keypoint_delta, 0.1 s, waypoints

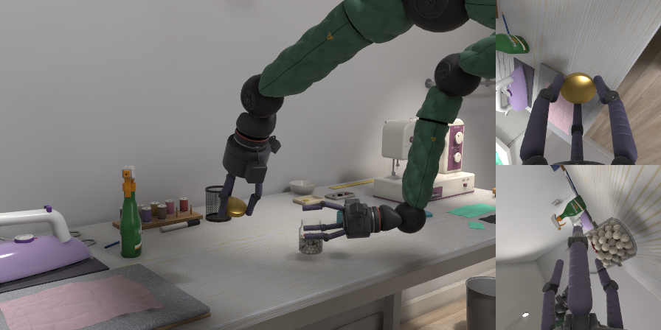R 146 367 1300, -99 9 5, 9 100 -1, 66. L -28 263 1070, -22 90 37, 96 26 -7, 54. Camera 455, 0 17 99, 100 0 0

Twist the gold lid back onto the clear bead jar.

R485485460506539446499461449 L516494536527504462547532465
